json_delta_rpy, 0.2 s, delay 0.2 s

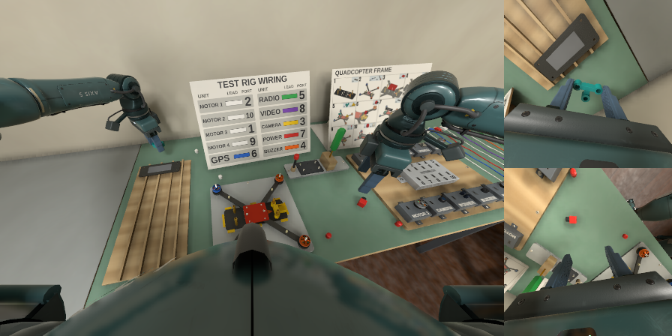R 375 -283 146, 0 0 -100, -92 38 0, 62. L 587 355 74, 1 0 -100, 65 76 1, 52. Base. Head 0 48. Camera 108 0 477, 67 0 -74, 0 -100 0

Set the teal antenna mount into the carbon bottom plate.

{"left": {"position": {"x": -25.0, "y": -29.8, "z": 1.7}, "rotation": {"roll": 0.2, "pitch": -0.1, "yaw": -20.8}, "grip": 0.38}}
